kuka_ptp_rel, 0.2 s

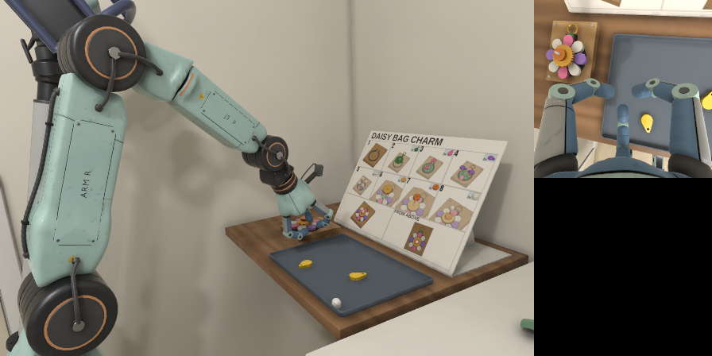R joints -11 -3 118 2 17 127, 505 108 72, 54 16 -83, -35 -85 -39, 28, tips 0 -22 132, 19 11 132, -19 11 132. Torso joints 63. Base. Camera 27 -596 390, 45 87 -22, 88 -47 -7

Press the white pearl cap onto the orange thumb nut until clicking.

PTP_REL {A1 4.86, A2 -4.22, A3 6.38, A4 0.00, A5 -3.69, A6 -6.46}
GRIP(27.8)
